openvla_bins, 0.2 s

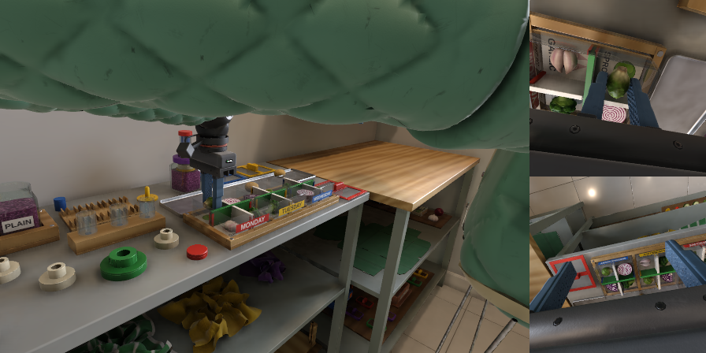R 235 -132 677, -6 96 29, -69 17 -71, 110. L -121 56 707, -6 96 29, -73 -24 64, 26. Base. Camera 1164, 6 -96 -29

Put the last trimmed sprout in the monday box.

128 128 129 128 128 128 255 127 141 133 127 128 128 57 128 128 128
